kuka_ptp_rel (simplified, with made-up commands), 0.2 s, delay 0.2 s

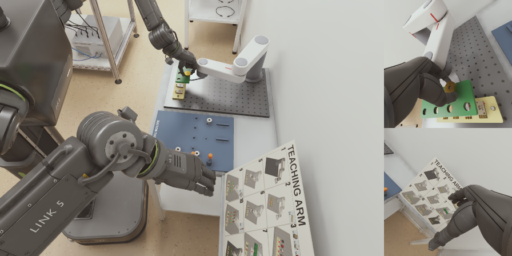R joints 146 79 -128 129 80 -73 50, 443 -299 356, 0 0 -100, 100 0 0, 81, tips 13 -10 103, 18 89 104, 3 90 105, -11 90 102, -24 88 86. L joints 105 58 -135 122 37 -58 100, 477 264 118, -3 -1 -100, -97 -24 3, 10, tips 12 -24 104, 13 -57 105, 5 -36 54, -8 -34 50, -18 -35 45. Torso joints 769. Base. Camera 439 -487 807, 5 57 -82, 100 -5 2

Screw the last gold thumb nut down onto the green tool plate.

R: PTP_REL {A1 0.06, A2 -0.11, A3 -0.08, A4 0.04, A5 -0.01, A6 0.03, A7 0.12}
L: PTP_REL {A1 -4.33, A2 1.35, A3 5.03, A4 -0.15, A5 1.23, A6 -0.83, A7 -3.44}
L: GRIP(8.0)
L: SET_thumb({thumb_x -0.7, thumb_y 7.7, thumb_z 2.0})
L: SET_index({index_x -1.2, index_y -9.2, index_z 2.1})
L: SET_middle({middle_x 0.0, middle_y -0.1, middle_z 1.1})
L: SET_ring({ring_x 0.1, ring_y 1.1, ring_z 0.6})
